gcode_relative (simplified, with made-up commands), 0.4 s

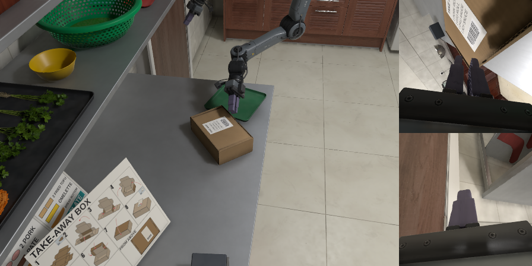R 481 -300 186, 57 0 -82, -9 99 -6, 0. L 454 468 124, 36 82 -45, -62 -15 -77, 13. Base. Camera 867 1690 1155, -15 -73 -67, -97 25 -5

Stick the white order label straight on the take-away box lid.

T1 G91 G1 X0.0 Y0.0 Z0.0 A0.0 B0.0 C0.0 S0.1
T2 G91 G1 X12.6 Y5.3 Z3.7 A-10.7 B2.6 C3.1 S0.2
